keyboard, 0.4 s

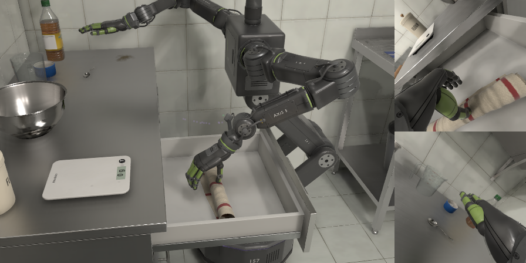R -410 540 1637, -46 88 -3, -88 -47 -9, 29, tips 56 104 74, 27 143 97, 4 153 102, -18 145 97, -40 123 85. L 21 755 971, -2 100 -1, 98 2 17, 62, tips 15 -8 124, 21 -84 125, 4 -84 125, -12 -85 121, -28 -87 109. Base. Camera 1572, 0 51 86, 100 1 0

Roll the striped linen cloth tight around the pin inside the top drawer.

L> a19 r1 s3 x3
